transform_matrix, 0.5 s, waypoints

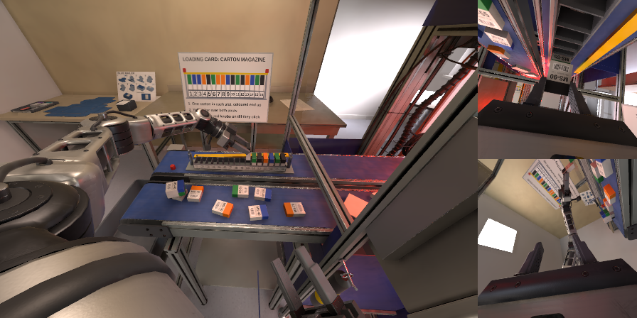R 252 43 1055, 47 84 26, -24 40 -88, 57. L 568 345 1006, 44 -69 -58, 84 55 -1, 43. Base. Head 36 38. Camera 110 51 1372, 64 46 -61, 59 -81 0
right matrix: 0.849 -0.241 0.470 0.252 -0.353 0.403 0.845 0.043 -0.393 -0.883 0.257 1.055; gripper: 0.057
left matrix: -0.318 0.838 0.444 0.568 0.480 0.546 -0.687 0.345 -0.818 -0.005 -0.576 1.006; gripper: 0.043
base: 0.000 0.000 0.000
head: 0.628 0.662

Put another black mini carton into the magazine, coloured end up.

right matrix: 0.852 -0.236 0.466 0.253 -0.355 0.394 0.848 0.043 -0.384 -0.888 0.253 1.055
left matrix: -0.318 0.838 0.445 0.568 0.479 0.546 -0.687 0.345 -0.818 -0.005 -0.575 0.960; gripper: 0.038
base: -0.001 0.000 0.000
head: 0.626 0.662
